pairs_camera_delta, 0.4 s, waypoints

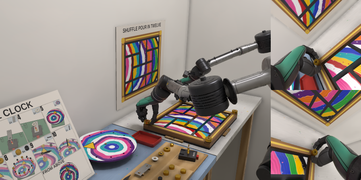R 241 44 1547, -2 94 34, -64 -28 72, 29, tips 15 25 124, 24 69 125, 6 69 125, -10 41 61, -21 39 56. L 55 131 1281, -2 94 34, 74 25 -63, 29, tips 15 -25 124, 23 -68 125, 6 -69 125, -10 -41 61, -22 -40 55. Base. Camera 574, 1 -95 -32

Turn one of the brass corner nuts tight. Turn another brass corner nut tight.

R: position x=+1 y=+0 z=+0 rotation rx=+0.0 ry=-35.8 rz=-12.0 grip=-1 thumb thumb_x=-1 thumb_y=-1 thumb_z=+0 middle middle_x=+0 middle_y=-1 middle_z=+0 ring ring_x=+0 ring_y=+0 ring_z=+3 little little_x=+0 little_y=+0 little_z=+3 | L: position x=-2 y=-1 z=+0 rotation rx=-0.2 ry=-34.9 rz=-11.4 grip=+1 thumb thumb_x=+0 thumb_y=+0 thumb_z=+0 index index_x=+0 index_y=+1 index_z=+0 middle middle_x=+0 middle_y=+0 middle_z=+0 ring ring_x=+0 ring_y=+2 ring_z=+5 little little_x=+0 little_y=+0 little_z=+3 | base forward=+0 left=+0 turn_left=+0.0
